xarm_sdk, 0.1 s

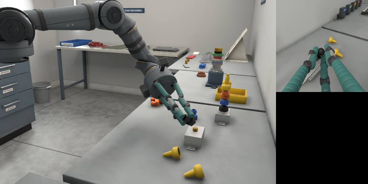R 359 -530 92, -68 -64 -36, -71 45 55, 23. Camera -302 -646 369, 89 35 -30, 37 -93 1
arm.set_servo_cartesian([359.1, -530.3, 92.4, 123.1, -49.2, -73.0])
arm.set_gripper_position(150)

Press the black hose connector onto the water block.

arm.set_servo_cartesian([369.0, -544.7, 103.4, 104.7, -31.0, -48.2])
arm.set_gripper_position(1)
